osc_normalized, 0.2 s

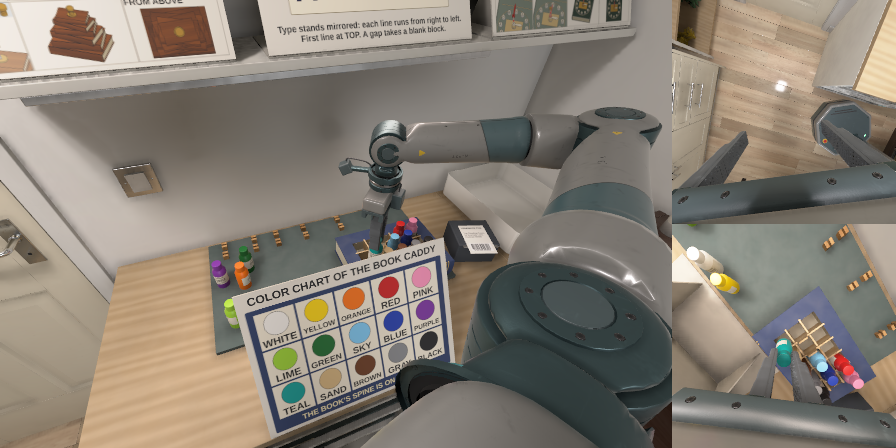R 411 -501 170, 0 0 -100, 34 -94 0, 23. L 435 545 332, 0 0 -100, 0 -100 0, 128. Base. Head -45 42. Camera 112 -59 697, 52 -53 -67, -71 -71 0

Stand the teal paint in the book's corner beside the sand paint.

[0.009, 0.004, -0.088, 0.000, 0.000, 0.000, 1.00, 0.000, 0.000, 0.000, 0.000, 0.000, 0.000, -1.00, 0.000, 0.000, 0.000, 0.000, 0.000]
